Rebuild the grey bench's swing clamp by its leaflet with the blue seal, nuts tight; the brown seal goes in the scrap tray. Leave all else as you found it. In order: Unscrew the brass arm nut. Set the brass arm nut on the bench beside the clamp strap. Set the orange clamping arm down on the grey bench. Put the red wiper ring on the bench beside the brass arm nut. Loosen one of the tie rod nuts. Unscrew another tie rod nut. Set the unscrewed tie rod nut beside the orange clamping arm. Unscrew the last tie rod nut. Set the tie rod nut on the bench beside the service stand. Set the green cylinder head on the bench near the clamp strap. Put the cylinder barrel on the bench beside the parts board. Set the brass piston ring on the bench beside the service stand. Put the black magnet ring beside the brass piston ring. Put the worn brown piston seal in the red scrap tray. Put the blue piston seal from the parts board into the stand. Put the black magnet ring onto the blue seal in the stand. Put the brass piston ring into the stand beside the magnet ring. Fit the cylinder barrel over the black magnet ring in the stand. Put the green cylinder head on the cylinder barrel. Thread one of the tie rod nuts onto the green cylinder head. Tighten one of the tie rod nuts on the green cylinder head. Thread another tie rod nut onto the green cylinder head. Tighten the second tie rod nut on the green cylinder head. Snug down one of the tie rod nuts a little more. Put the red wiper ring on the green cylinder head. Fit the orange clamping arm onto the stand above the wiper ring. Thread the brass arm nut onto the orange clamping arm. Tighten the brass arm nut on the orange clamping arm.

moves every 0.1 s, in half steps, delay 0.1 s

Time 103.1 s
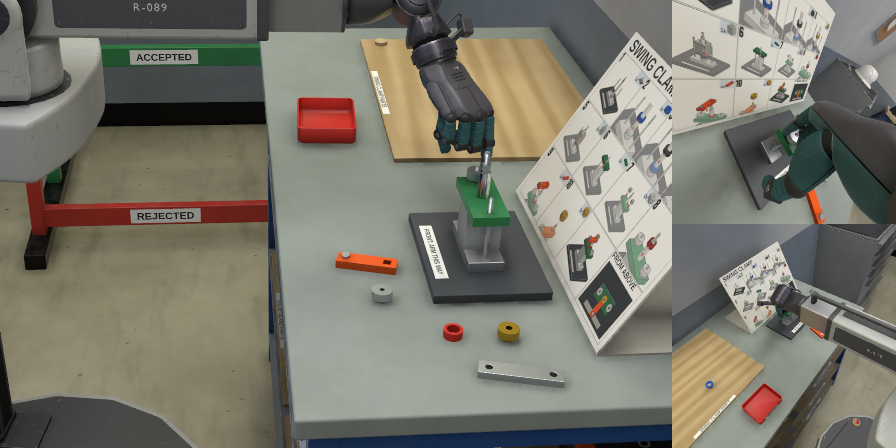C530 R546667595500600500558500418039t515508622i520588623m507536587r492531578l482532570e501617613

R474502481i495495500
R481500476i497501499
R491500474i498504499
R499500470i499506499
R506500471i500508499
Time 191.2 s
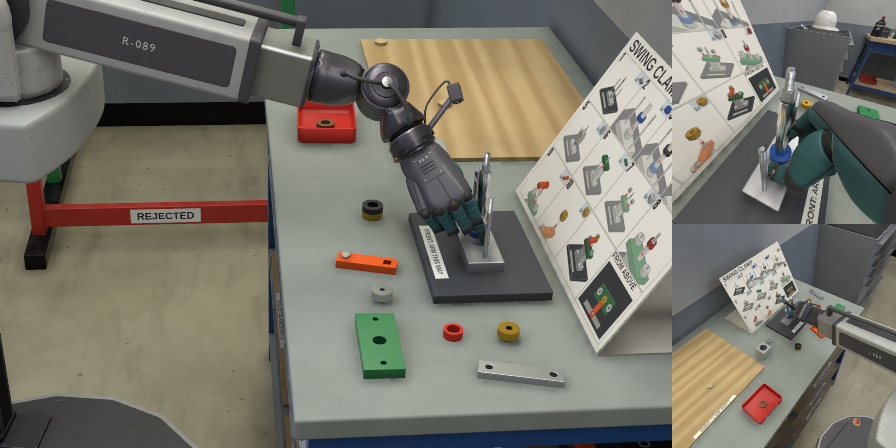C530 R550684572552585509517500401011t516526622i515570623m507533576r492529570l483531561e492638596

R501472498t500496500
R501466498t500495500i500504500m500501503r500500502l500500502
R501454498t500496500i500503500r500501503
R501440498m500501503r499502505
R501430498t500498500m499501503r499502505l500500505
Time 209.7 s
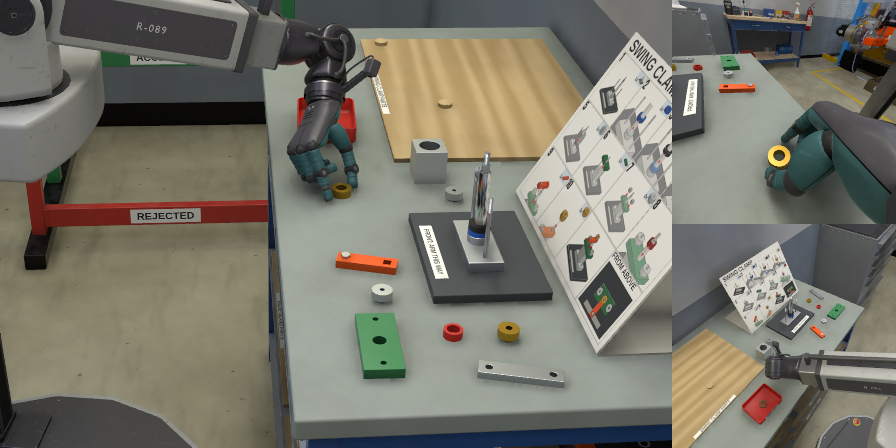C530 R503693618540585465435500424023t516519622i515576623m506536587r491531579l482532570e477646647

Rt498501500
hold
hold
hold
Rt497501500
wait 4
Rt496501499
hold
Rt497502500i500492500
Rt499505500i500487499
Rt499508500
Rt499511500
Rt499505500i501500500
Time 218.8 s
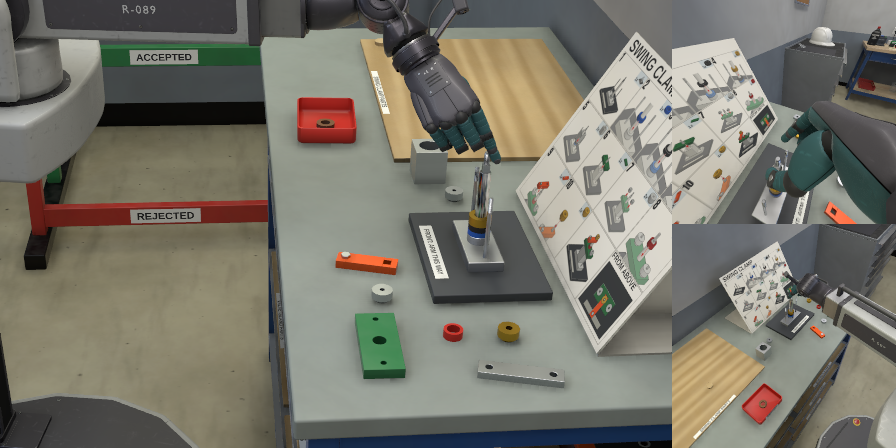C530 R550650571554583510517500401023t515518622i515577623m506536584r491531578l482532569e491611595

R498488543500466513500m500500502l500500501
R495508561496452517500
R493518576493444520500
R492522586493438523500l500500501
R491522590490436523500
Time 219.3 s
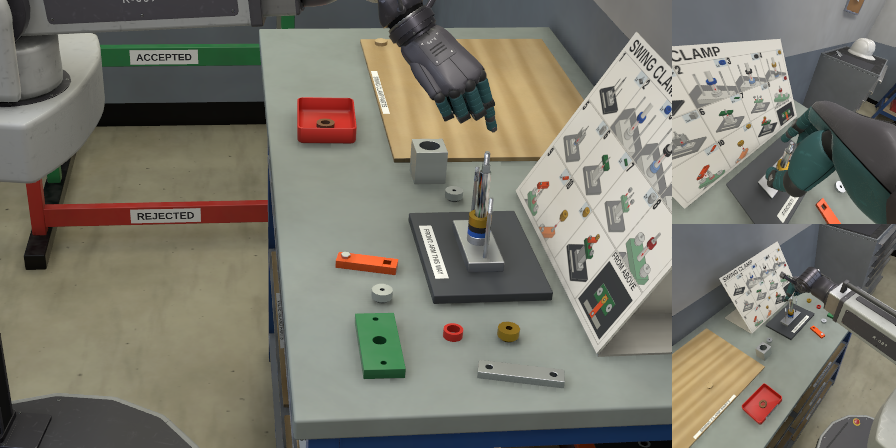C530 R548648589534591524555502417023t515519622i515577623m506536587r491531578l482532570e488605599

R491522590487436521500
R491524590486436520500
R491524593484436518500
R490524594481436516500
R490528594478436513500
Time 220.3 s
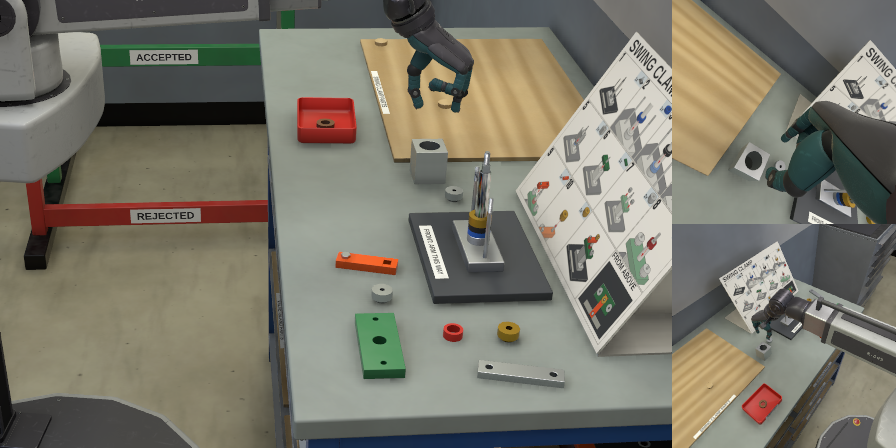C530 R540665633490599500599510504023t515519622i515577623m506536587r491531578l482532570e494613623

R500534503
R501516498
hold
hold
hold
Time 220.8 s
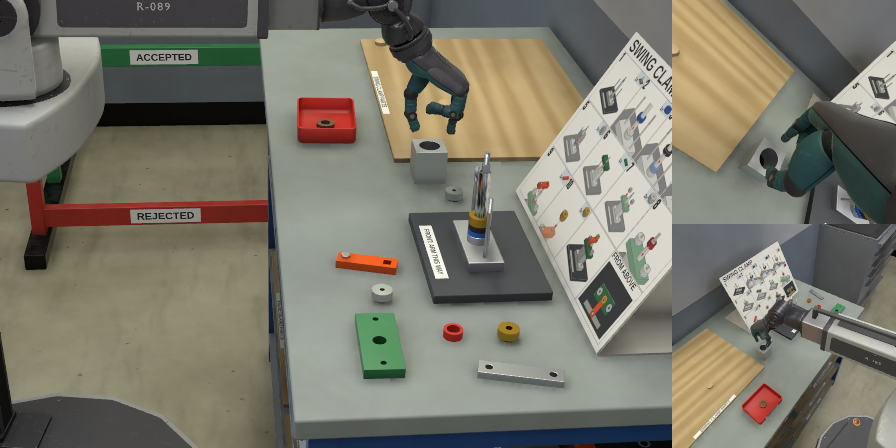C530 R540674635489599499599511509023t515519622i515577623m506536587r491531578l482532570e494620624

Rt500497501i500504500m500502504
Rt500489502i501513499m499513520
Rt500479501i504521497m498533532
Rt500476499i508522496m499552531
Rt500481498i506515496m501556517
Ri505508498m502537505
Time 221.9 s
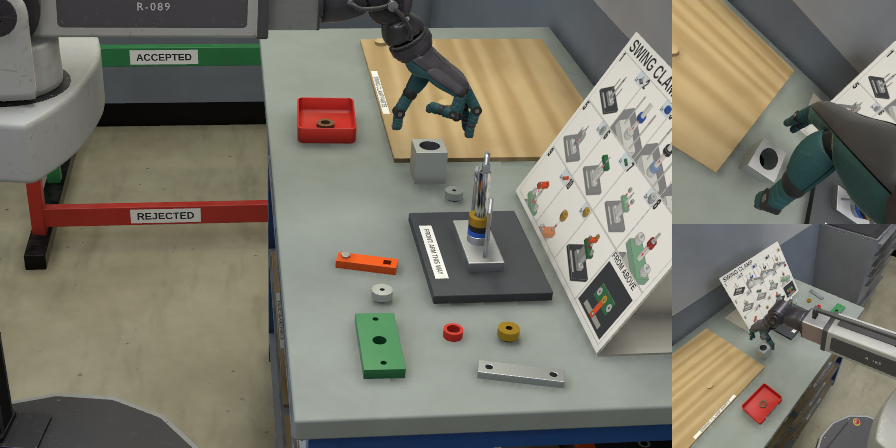C530 R540675635489599499599511508093t515491622i524603619m506602623r491531578l482532570e494620624

R500514500t500511500i500491502m500490500
R501514498t500505500m500495500
R500514497t500505500i500494502m500496500
R500514497t500502500i500495501m500499500
R501518498t500509500i500492501m500495500r500499497l501500499
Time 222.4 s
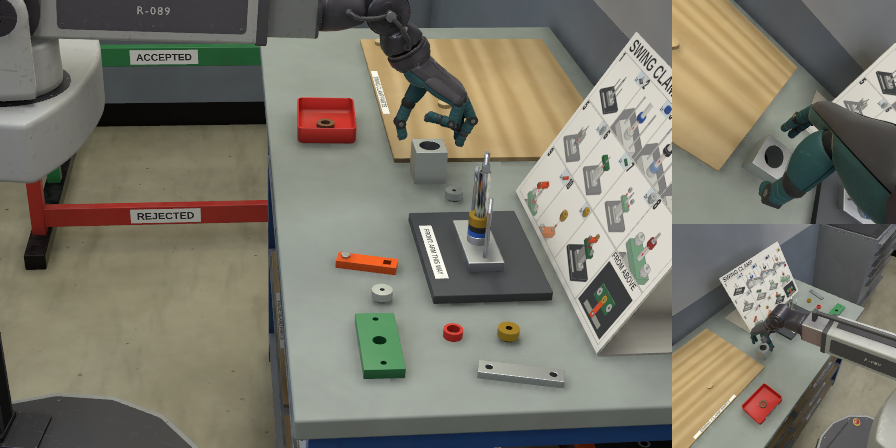C530 R539679635489599499599511508073t515503622i524591622m506591623r491531578l482532570e493624624

R501522498t500501500i500499500m500499500r500500499l500500501
R501522498t500501500
R501518498r500500501
R501510498m500501500
hold
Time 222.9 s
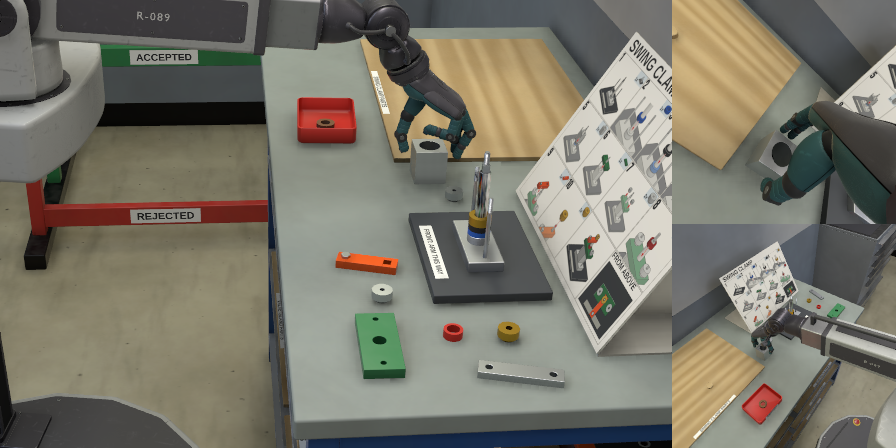C530 R540684635489599499599511508069t515505622i524589623m506589623r491531578l481532570e494628624

hold
Rt500502500i500495500m500498500r500500499
Rt500505500i500492500m500495500
Ri500492500m500495500
Ri500492500m500495500
Rt500502500i500493500m500495500
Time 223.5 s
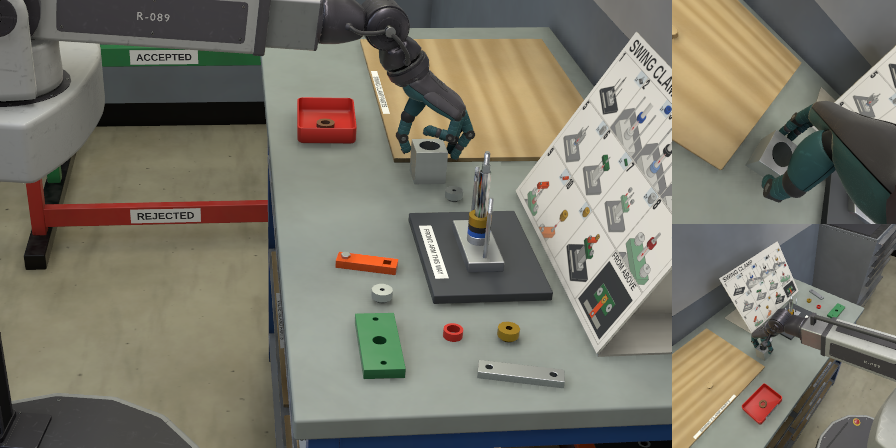C530 R540684635489599499599511508058t515510622i524581623m506585623r491531578l481532571e494628624

Rt500502500i500493500m500495500
Rt500503500m500495500
Rt499504500i500501500m500495500
Rt499505500m500495500
Rt499500500m500495500
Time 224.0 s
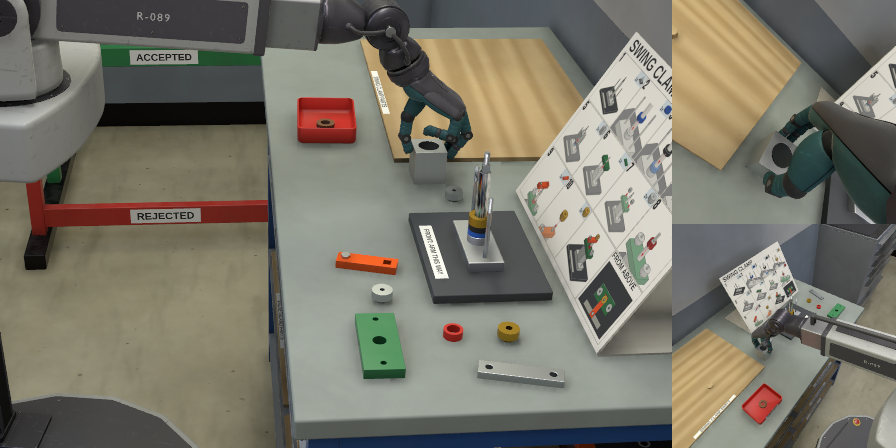C530 R539684635489599499599511508049t515513622i524577623m506577623r491531578l481532571e494628624

Rt500499500m500495500
Rt501507499i500496500m500497499r500500499l501500500
Rt501521496i499490500m500492498r500499496l501500497
Rt502532492i499485498m500488496l502499496
R501500498500502500500t502532491i498486498m499485496r500499496
Rt502532491i498483497m499483495r500499496l502500496
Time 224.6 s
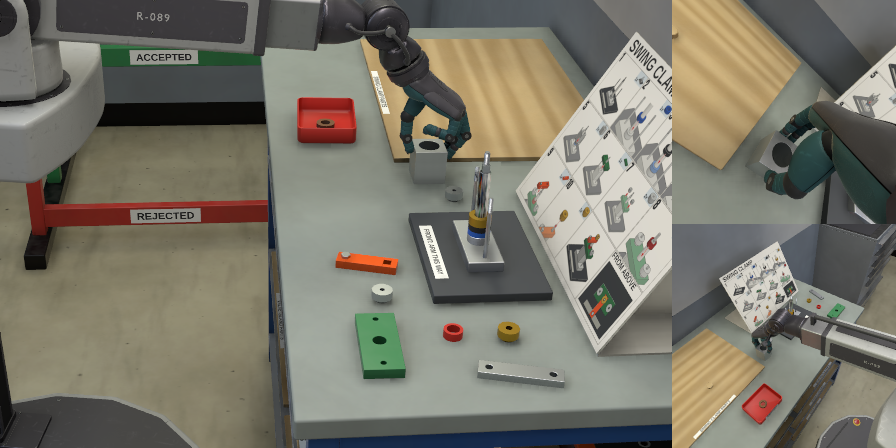C530 R539684635489599499599511508045t515516622i524575623m507576623r491531575l482531567e494628624

R503498497500500500500r500499496l502500496
R503490497r500499496
R500478497i499484497r500499496l501499496
R501462493
R503448484r500499496l500500496
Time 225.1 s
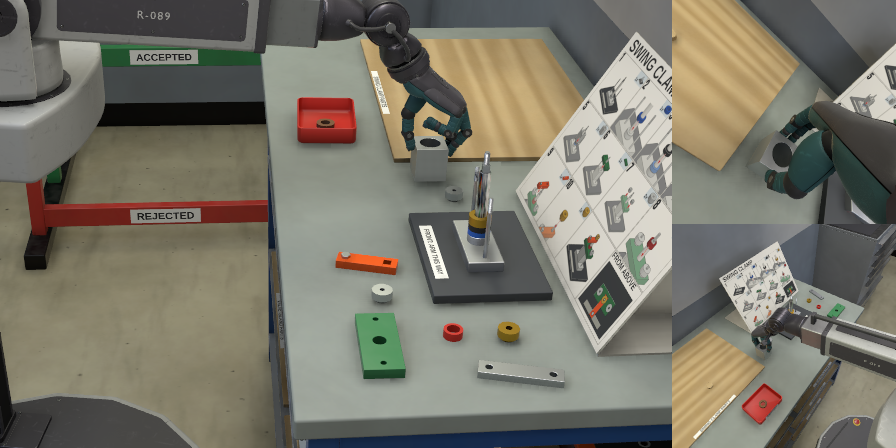C530 R540681635490599499599510508045t515516622i523575623m506575623r492529571l484530562e493624624

R508438462r500499496
R512436439
R514436425t503532490r500500496l500500498
R515438421
R515440421
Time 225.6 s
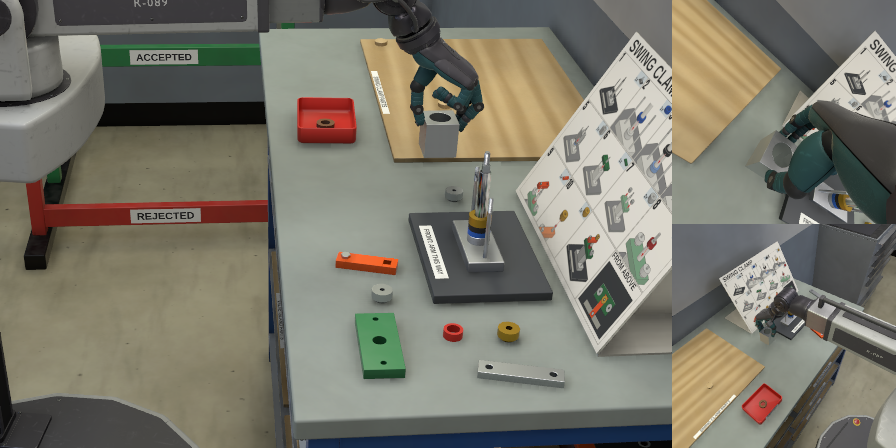C530 R542665623490599499599511508045t515516622i524575623m506575623r492528567l483531558e495613614

R514440420r500500497
R515438418
R517438419
R517438419
R515440418
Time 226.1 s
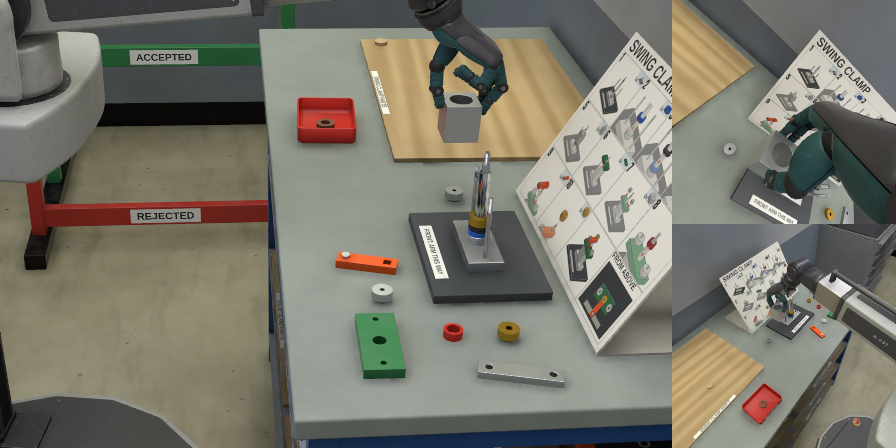C530 R547647598490599500599510508044t515516622i524575623m506576623r492528564l483531556e501596592

R515440418
R515442421
R514454428
R512474437
R509506455
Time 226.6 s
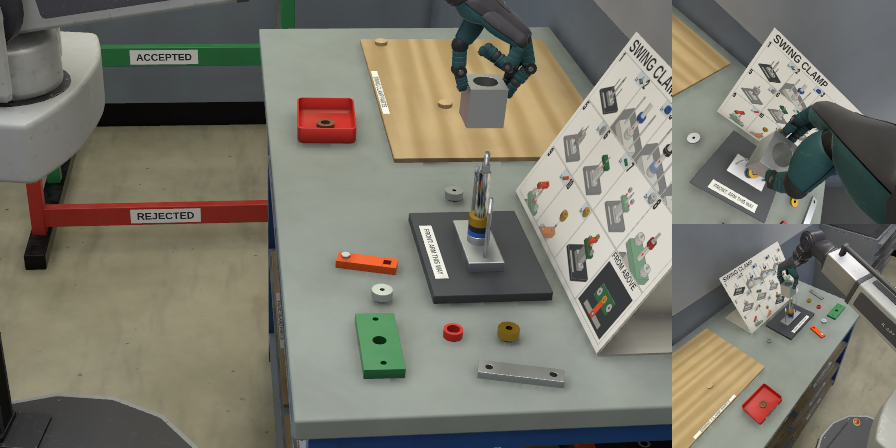C530 R551632577490599500599510508044t515516622i524575623m506575623r492528564l483531556e505585575

R505534473
R503538487
R501530496
R501514498
hold
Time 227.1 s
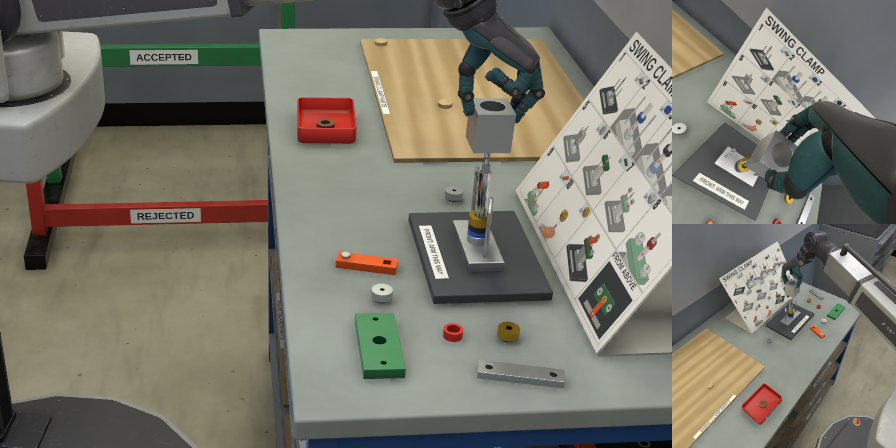C530 R552639572489599499599511508044t515516622i524575623m506575623r492528564l483531556e506591572

R500500500
hold
hold
hold
R503508503
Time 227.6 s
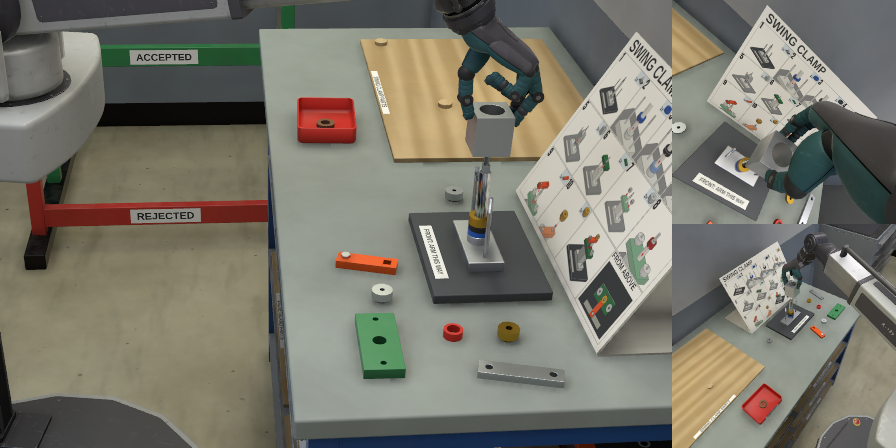C530 R552640572490599499599510508044t515516622i524575623m506575623r492528564l483531556e506592572

R506520505
R505536504
R502550501
R501558498
R501558498
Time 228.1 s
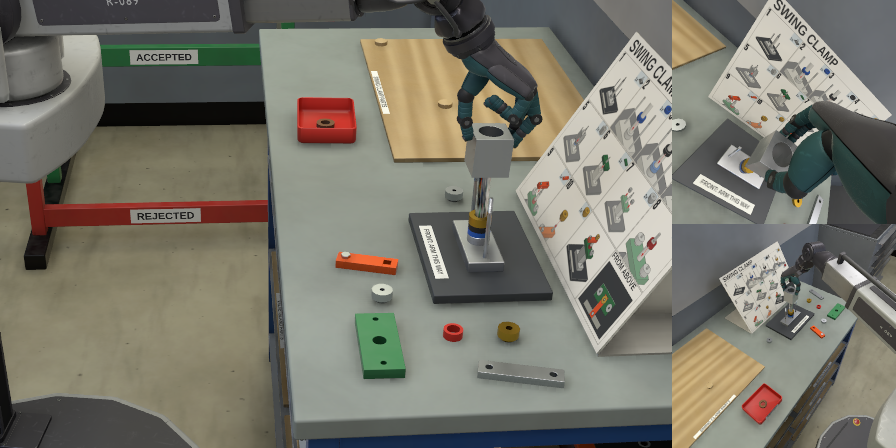C530 R552650573489599499599511508044t515516622i524575623m506575623r492528564l483531556e506598573

R498558499
R500554500
R501540498
R501524498
R500510500
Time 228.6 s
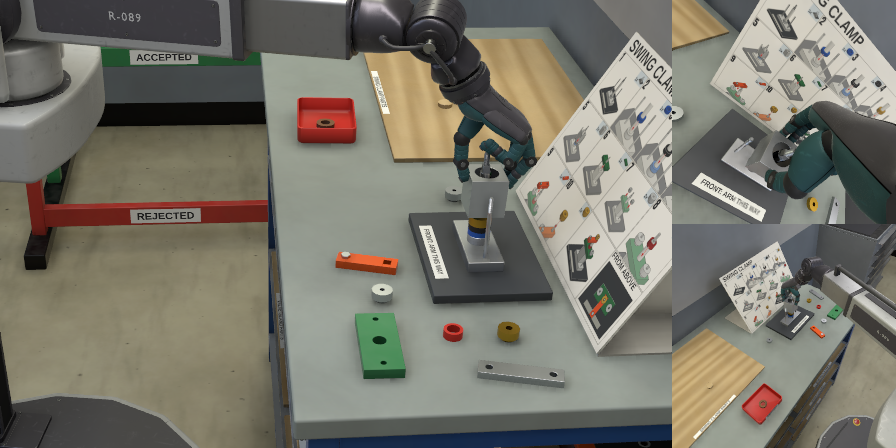C530 R552664573490599499599510508044t515516622i524575623m506575623r492528564l483531556e506612573

R500502500
hold
hold
R498502499500502500500
R498506499
R501510498
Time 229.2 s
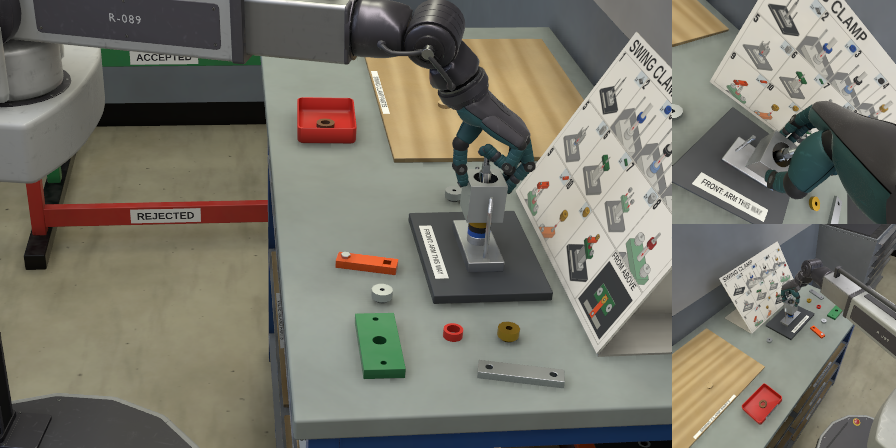C530 R552665573490599499599510507044t515516622i524575623m506575623r492528564l483531556e506613573

R501510498
hold
hold
hold
R501512498
R501524498
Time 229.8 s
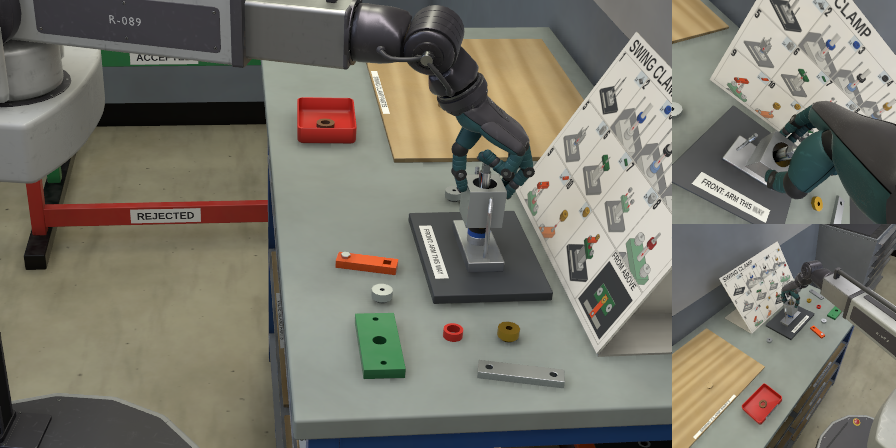C530 R552667573490599499599510507044t515516622i524575623m506575623r492528564l483531556e506614573

R500532500
R500534500498498499500
R501526498
R501516498
hold
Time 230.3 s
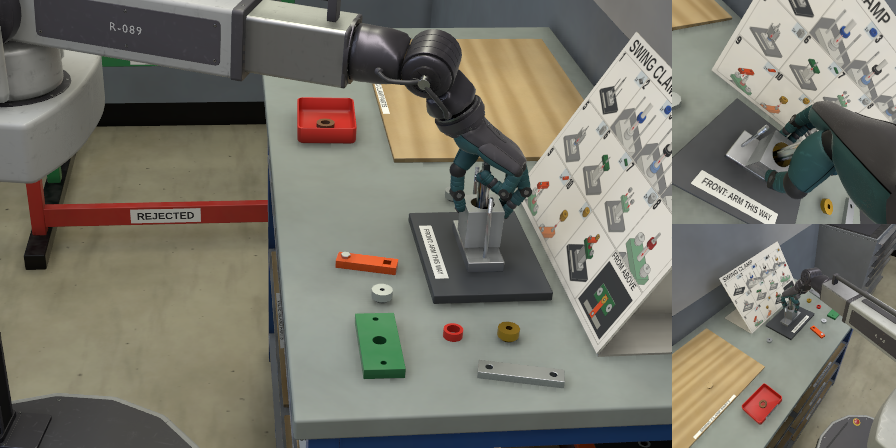C530 R552676573490600499599510508044t515516622i524575623m506575623r492528564l483531556e506622573

R500502500
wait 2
R501504498t501516497i499492499m500491498r500500499
Rt499500500i500499500m501500500r500499500
Rt500499500i500501500m500501500r499500500
R501502498r500500499
R500492500t500500499i500501500m499501500r500501500
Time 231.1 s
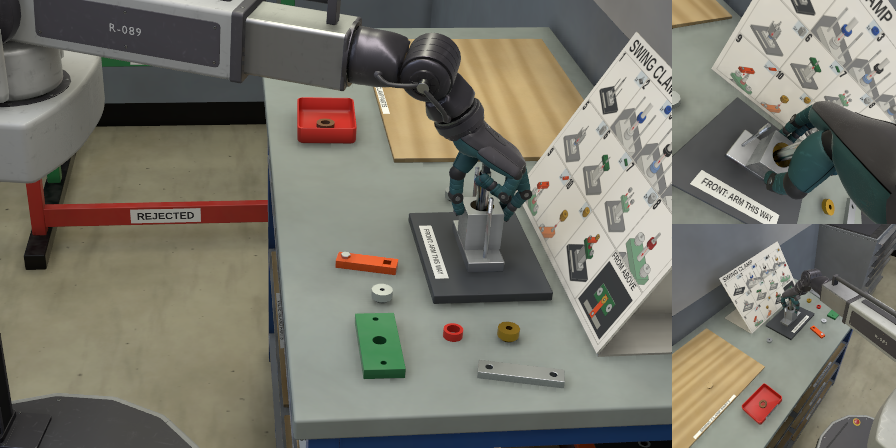C530 R552676573490600499599510508048t515514622i524577623m506577623r492528565l483531556e506622573

R500480500t500499500i500501500m500501500
R501470498t500495500i500505500m500505500l500500501
R501462498t500493500i500509500m500508500r500500504l500500505
R501450498t500492500i500511500m500510500r499502509l500499507
R501438498i500508500m500509500l500501507
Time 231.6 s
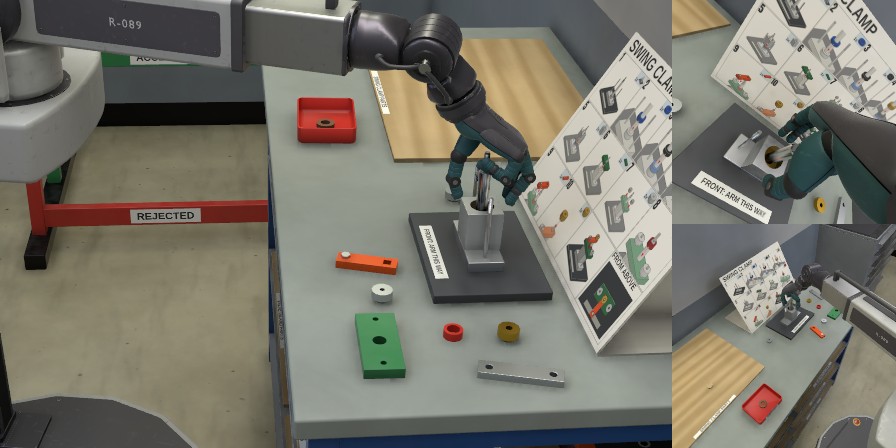C530 R552668573490600498599510508060t515508622i524584623m506583623r492528567l483530559e505617573

R500428500m500505500r500501505l500501505
R501424498r500501503l500501503
R500428494r500501503l500501502
R496440489r500501503l500501506
R489470472501500498500
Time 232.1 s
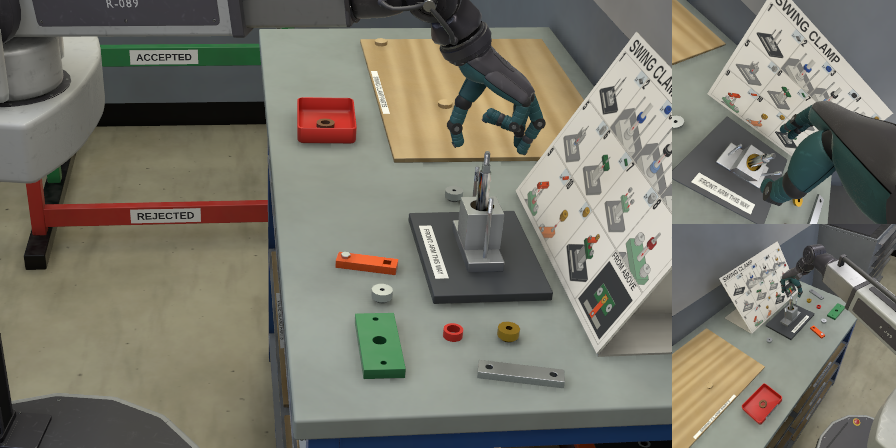C530 R552649572490600498599510508070t515505622i524590623m506590623r492531576l483531566e505600573

R481502455
R474528435501502498500
R467542422501502496500
R461548416l500501501
R457548415500500497500
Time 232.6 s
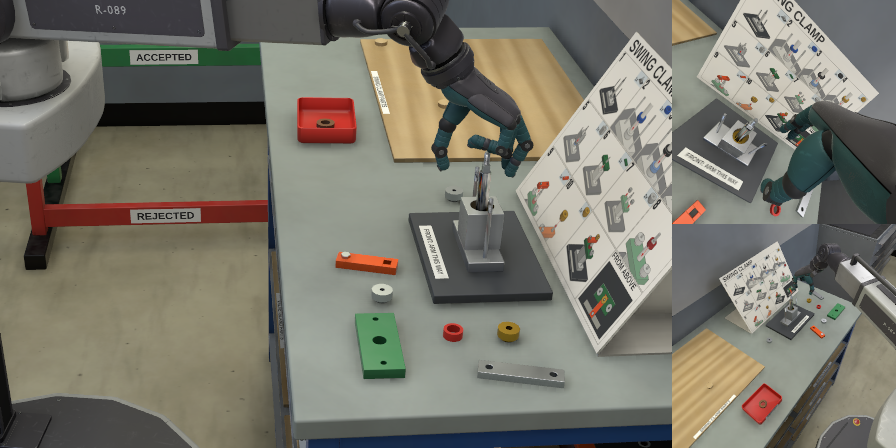C530 R543654554493600500600507507070t515505622i524590623m506590623r492531578l482532570e497605557

R453548417498500496500
R449550422498502496500
R442550426500502497500
R439548429500502497500
R437548433500500497500
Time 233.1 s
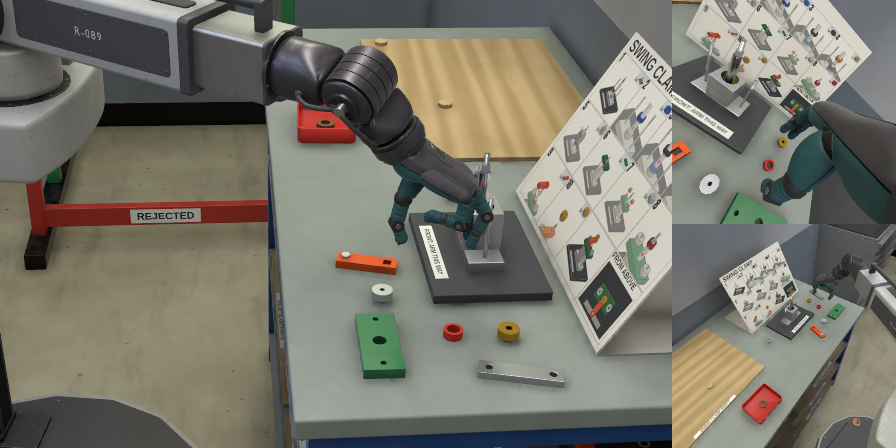C530 R530666534497600500600503506070t515504622i524590623m506590623r492531578l482532570e485614543

R436550437500500497500
R445556447
R460560460498502499500
R479550479t500501500
R494534492
